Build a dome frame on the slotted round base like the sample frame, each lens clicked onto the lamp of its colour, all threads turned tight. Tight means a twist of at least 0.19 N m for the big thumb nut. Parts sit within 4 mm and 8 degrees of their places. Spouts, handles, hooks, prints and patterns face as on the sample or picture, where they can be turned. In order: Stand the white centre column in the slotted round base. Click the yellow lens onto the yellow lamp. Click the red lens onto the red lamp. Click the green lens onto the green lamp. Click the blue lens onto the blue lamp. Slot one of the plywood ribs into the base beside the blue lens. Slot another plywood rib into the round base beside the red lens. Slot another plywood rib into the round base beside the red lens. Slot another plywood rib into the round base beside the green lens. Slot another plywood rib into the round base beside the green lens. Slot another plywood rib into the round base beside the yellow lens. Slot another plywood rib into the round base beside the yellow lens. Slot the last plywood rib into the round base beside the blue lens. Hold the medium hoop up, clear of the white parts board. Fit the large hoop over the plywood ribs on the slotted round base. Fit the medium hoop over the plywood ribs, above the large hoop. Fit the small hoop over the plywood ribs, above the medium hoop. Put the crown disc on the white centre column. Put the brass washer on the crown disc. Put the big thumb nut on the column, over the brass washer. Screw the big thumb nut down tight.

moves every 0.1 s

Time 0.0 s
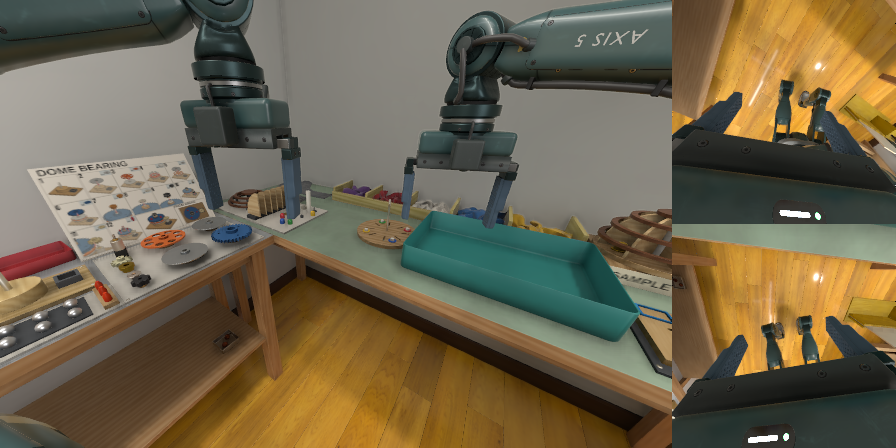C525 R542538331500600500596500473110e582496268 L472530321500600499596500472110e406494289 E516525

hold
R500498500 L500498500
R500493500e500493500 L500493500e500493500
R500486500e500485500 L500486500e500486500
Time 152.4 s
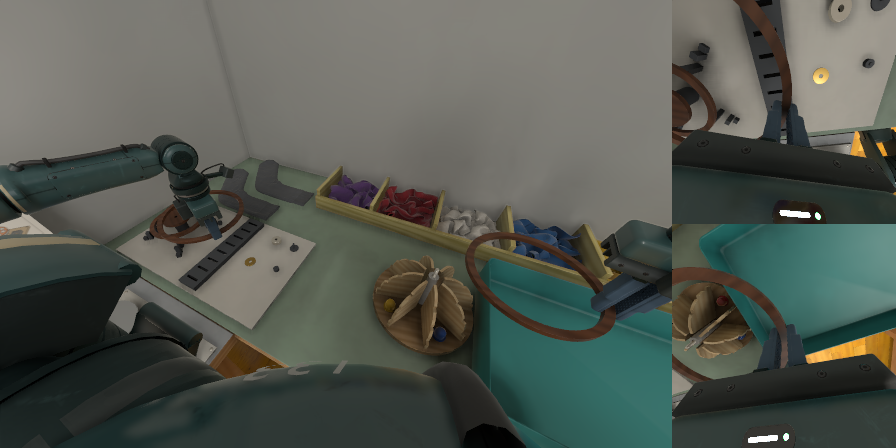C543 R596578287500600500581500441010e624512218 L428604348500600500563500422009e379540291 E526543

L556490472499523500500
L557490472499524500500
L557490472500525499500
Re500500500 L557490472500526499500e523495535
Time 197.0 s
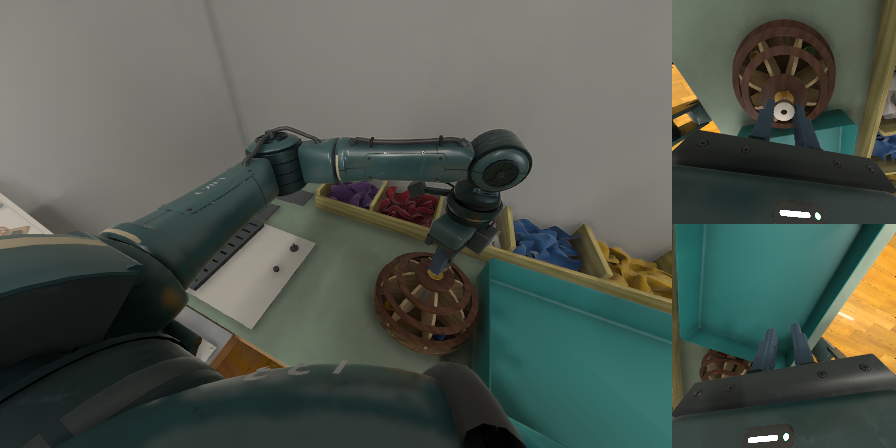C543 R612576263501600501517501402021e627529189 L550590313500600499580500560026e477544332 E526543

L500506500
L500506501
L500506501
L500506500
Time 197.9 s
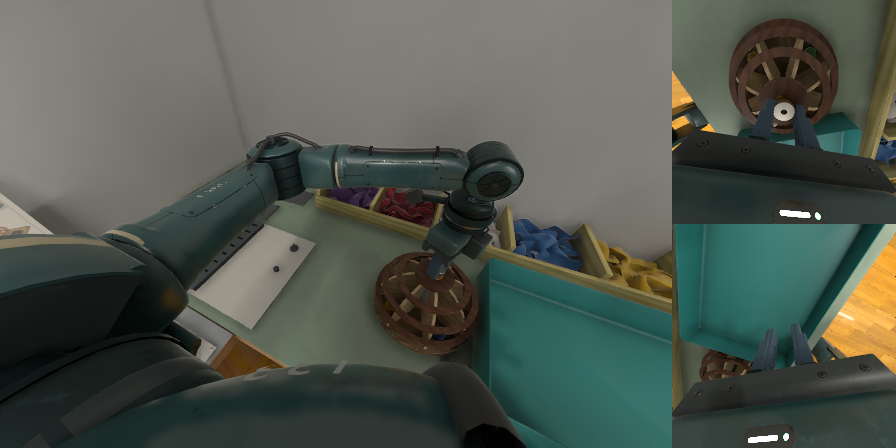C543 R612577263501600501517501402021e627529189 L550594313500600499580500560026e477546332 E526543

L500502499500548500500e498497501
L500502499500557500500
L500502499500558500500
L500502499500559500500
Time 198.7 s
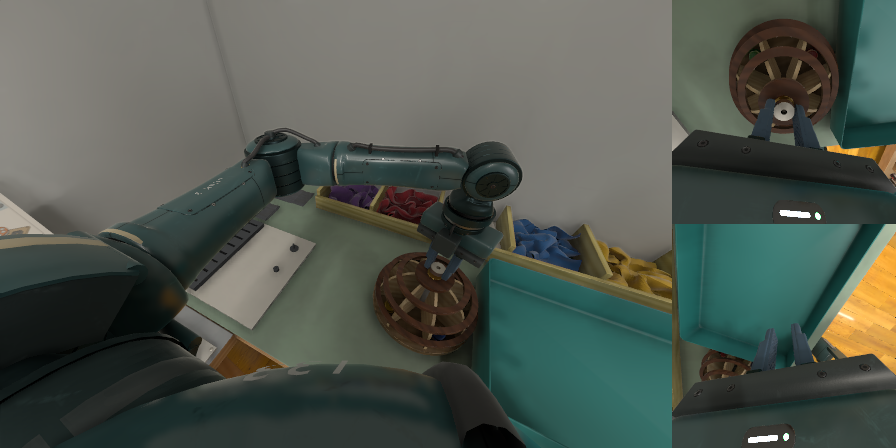C543 R612577263501600501517501402021e627529189 L550594313501600499557499418026e476545332 E526543

L499502499500558501500e501496500
L499502500500559500500
L499502500500559500500
L499502500501558500500
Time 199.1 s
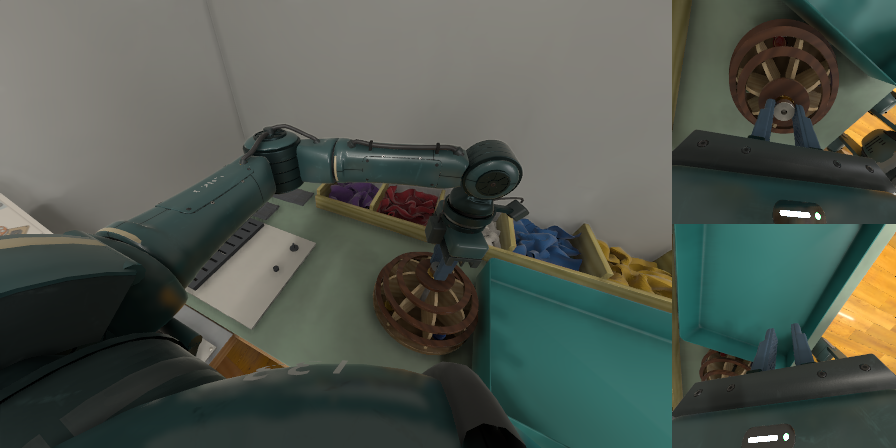C543 R612576263501600501517501402021e627529189 L550593313500600499475499403026e476543332 E526543

L499502500501558500500
L499502500501558500500e501496500
L499502500501556500500
L499502500501543500500
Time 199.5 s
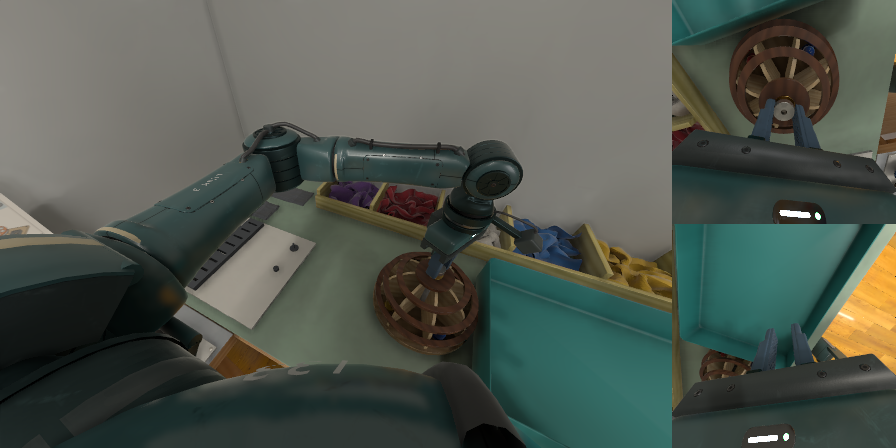C543 R612576263501600501517501402021e627529189 L550593313500600499411500454026e476542332 E526543

L500502500500528500500
L500502500500521500500
L500502500500520500500
L500502500500519500500
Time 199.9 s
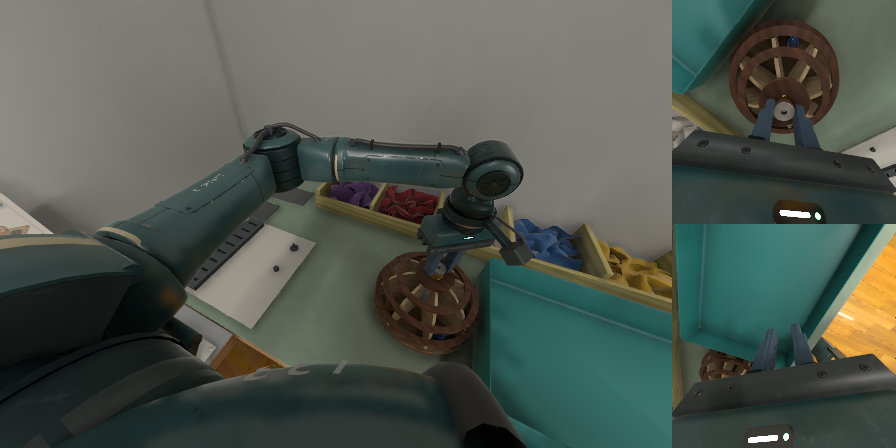C543 R612576263501600501517501402021e627529189 L550593313500600499401500489026e477543332 E526543

L500502500500522500500
L500502500500535500500
L500502500500549500500
L500502500500556500500e500498500
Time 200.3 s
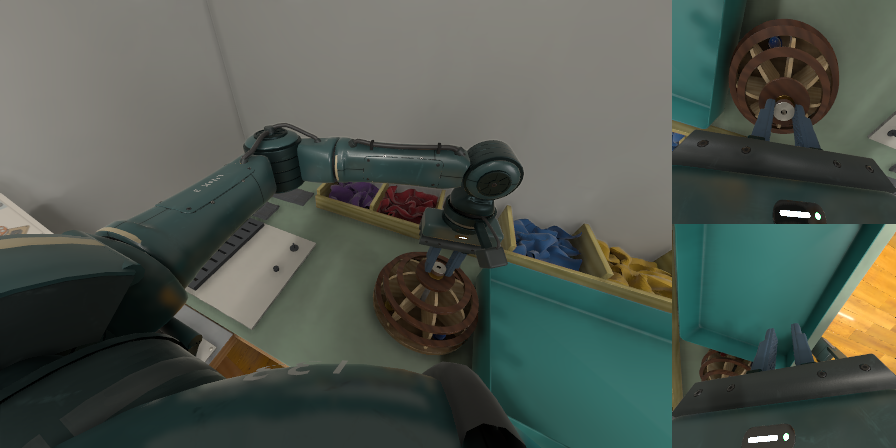C543 R612576263501600501517501402021e627529189 L550593313500600499408500538026e477543332 E526543

L500502500500555500500
L500502500500543500500
L500502500500528500500
L500502500500521500500
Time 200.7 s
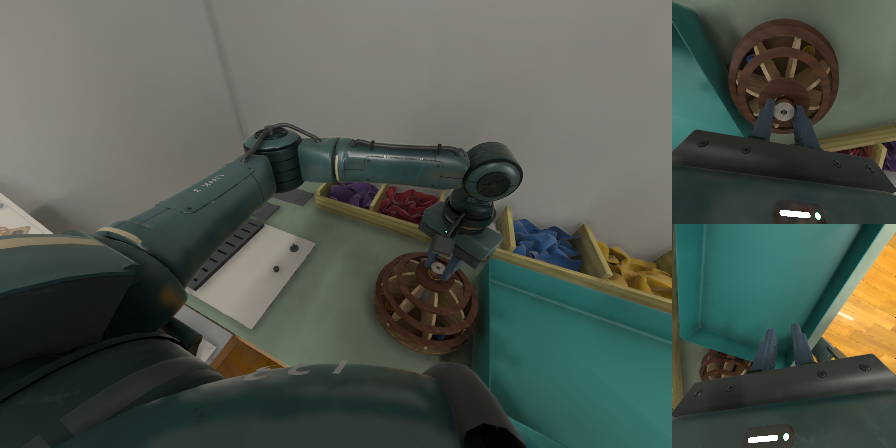C543 R612577263501600501517501402021e627529189 L550594313500600499448501585026e477543332 E526543

L500502500500520500500
L500502500500519500500
L500502500500518500500
L500502500500511500500
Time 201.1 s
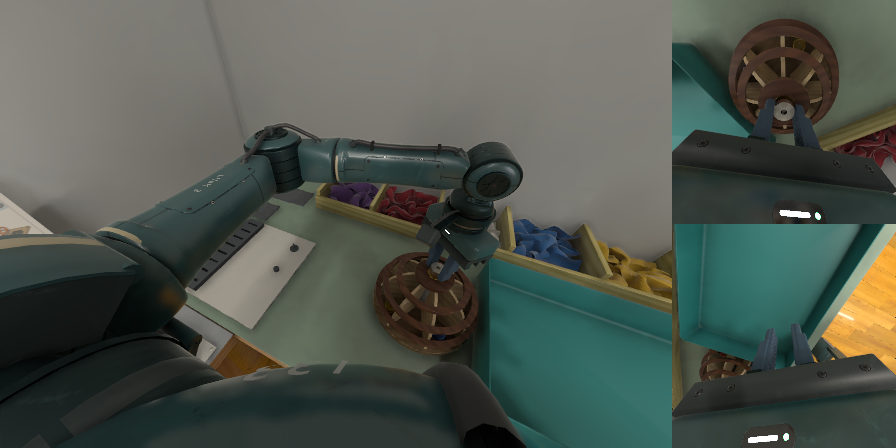C543 R612577263501600501517501402021e627529189 L550594313500600499473501596026e477543332 E526543

hold
hold
L500500500
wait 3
L500500500500500500510
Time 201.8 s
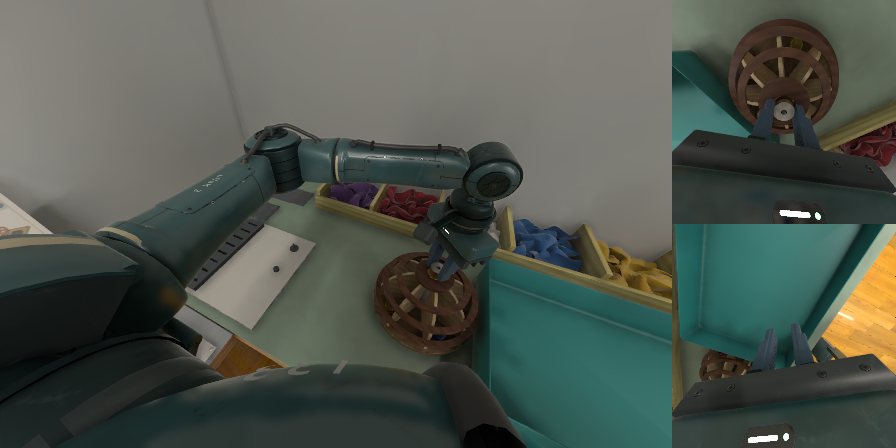C543 R612577263501600501517501402021e627529189 L550594313500600499477501597026e477543332 E526543

hold
hold
hold
L500500500500498500500
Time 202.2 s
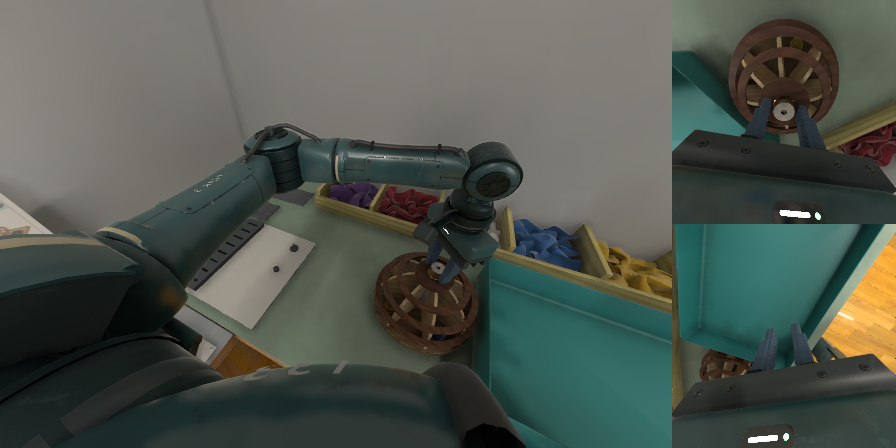C543 R612577263501600501517501402021e627529189 L550594313500600499476501597036e477543332 E526543

L500500500500481500500
L500500500500458500500
L500500500500445500500
L500500500500442500500e500501500
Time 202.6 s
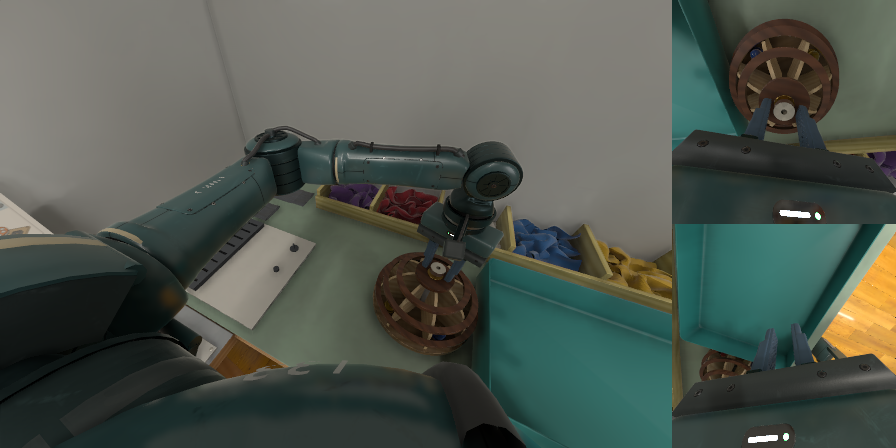C543 R612577263501600501517501402021e627529189 L550594313500600499425501566036e477544332 E526543

L500500500500441500500
L499500500500441500500
L499500500500441500500e500501500
L500500500500441500500
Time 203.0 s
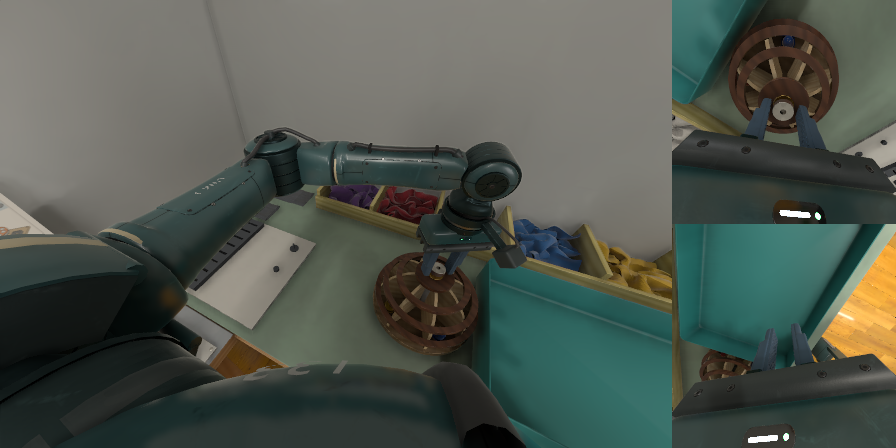C543 R612577263501600501517501402021e627529189 L550594313500600499401500485036e476545332 E526543

L501500500500441500500
L500501500500441500500e500500500
L500500500500441500500
L500500500499441500500
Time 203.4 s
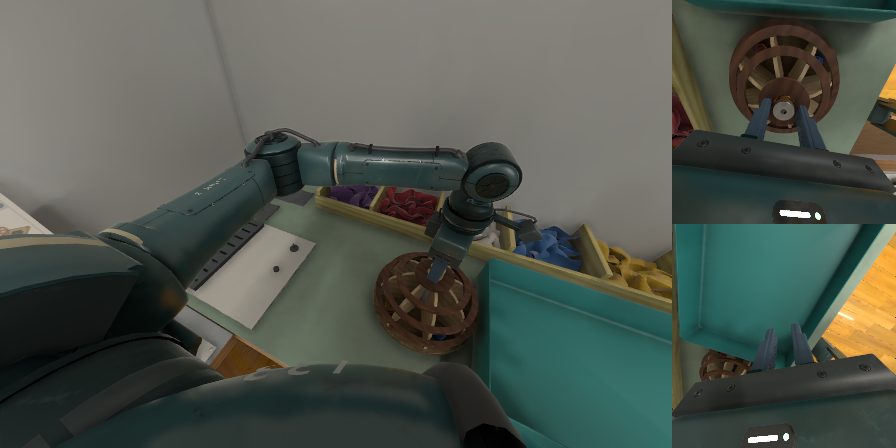C543 R612577263501600501517501402021e627529189 L550594313500600499448500415036e476545332 E526543

L500500500499441500500
L500500500500442500500e500500500
L500500500500442500500
L500500500500441500500
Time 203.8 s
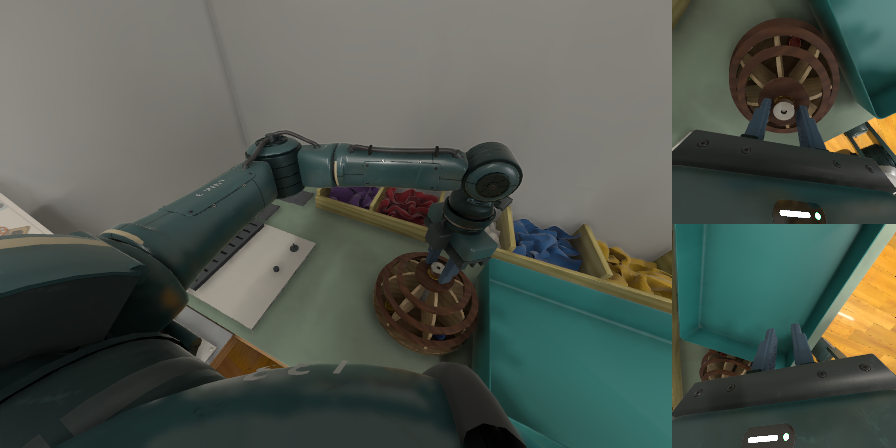C543 R612577263501600501517501402021e627529189 L550594313500600499531499405036e476546332 E526543

L500500500499441500500
L500500500499441500500e500501500
L500500500500441500500
L500500500500441500500
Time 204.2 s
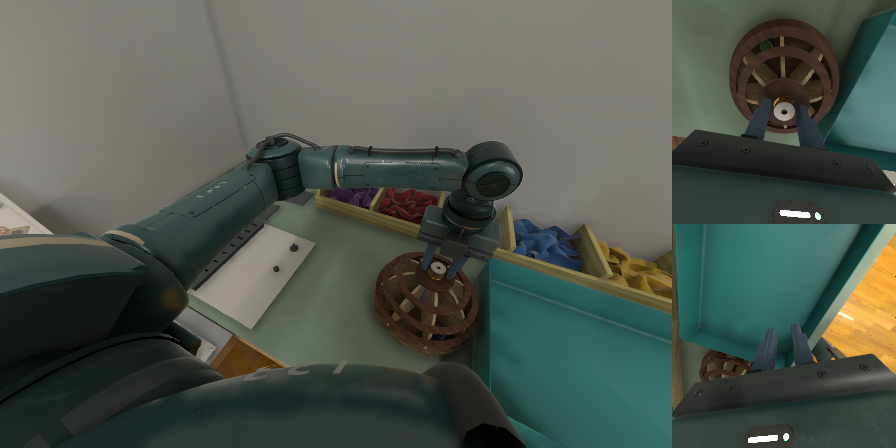C543 R612576263501600501517501402021e627529189 L550594313500600499592500462036e477547332 E526543

L500500500500441500500
L500500500500441500500e499502500
L500500500500441500500
L500500500500443500464
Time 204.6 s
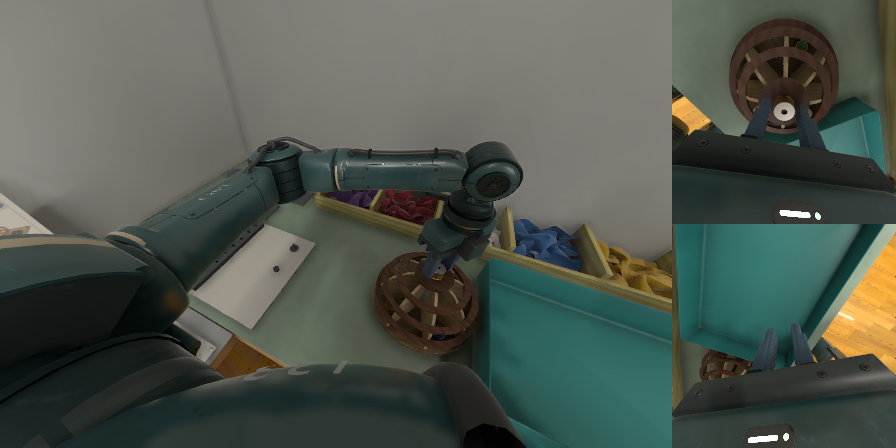C543 R612576263501600501517501402021e627529189 L550594313500600499589500546036e477548331 E526543

L500501500500461500500
L500500500499484500500
hold
L500500500500500500500
hold
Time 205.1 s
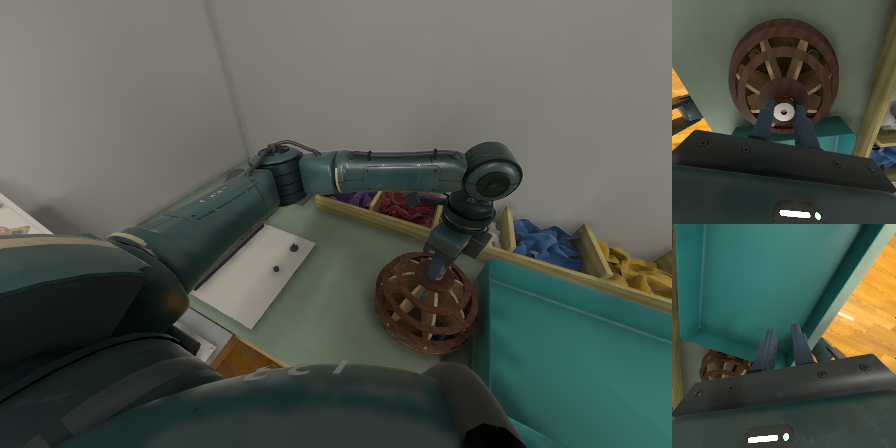C543 R612576263501600501517501402021e627529189 L550594313500600499575501566026e477549331 E526543

hold
L500501500500524500500
L500502500500548500500e499494501
L500502500500558500500
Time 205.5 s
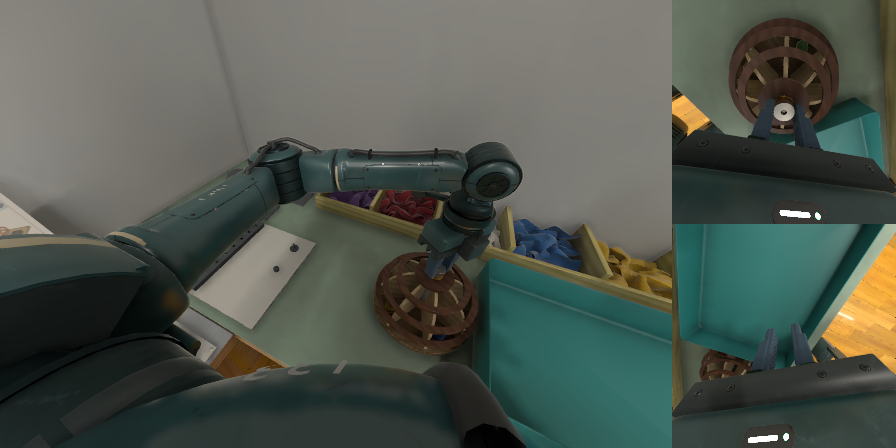C543 R612576263501600501517501402021e627529189 L550594313500600499596500527026e477548331 E526543

L500502500500556500500
L500502500500543500500
L500502500500528500500
L500502500500521500500
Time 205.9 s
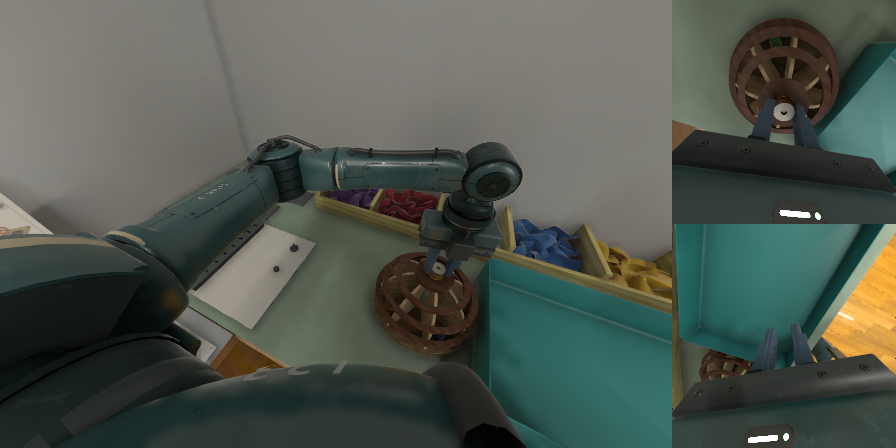C543 R612577263501600501517501402021e627529189 L550594313500600499596500471026e477547332 E526543

L500502500500520500500
L500502500500519500500
L500502500500522500500
L500502500500535500500
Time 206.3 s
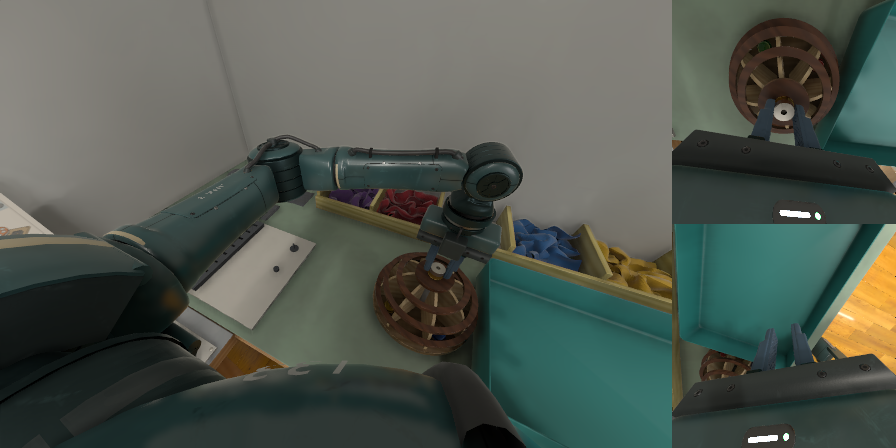C543 R612577263501600501517501402021e627529189 L550594313500600499581500441026e477547332 E526543

L500502500500550500500e498495501
L500502500500557500500
L500502500500558500500
L500502500500559500500
